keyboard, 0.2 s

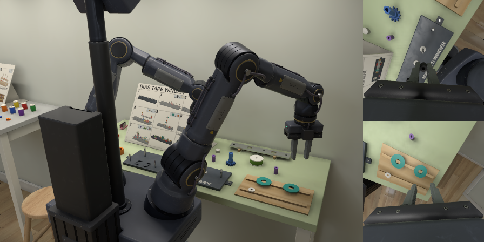R 392 510 947, 0 100 0, 100 0 2, 33. L 55 536 1077, -1 100 0, -15 0 -99, 17. Base. Camera 663, -1 37 93, 100 2 0

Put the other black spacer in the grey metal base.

L> d38 r2 s16 x6
